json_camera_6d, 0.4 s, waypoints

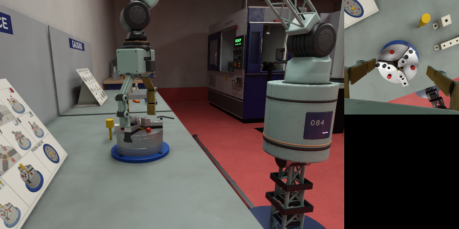R -113 22 813, 2 98 22, 36 -21 91, 176. Camera 307, -1 -98 -22
{"arm": {"position": [-0.113, 0.022, 0.813], "rotation": [-0.934, -0.062, 0.353, 0.358, -0.210, 0.910], "gripper": 0.176}}

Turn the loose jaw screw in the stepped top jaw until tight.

{"arm": {"position": [-0.099, 0.021, 0.814], "rotation": [-0.933, -0.068, 0.353, 0.359, -0.208, 0.910], "gripper": 0.176}}
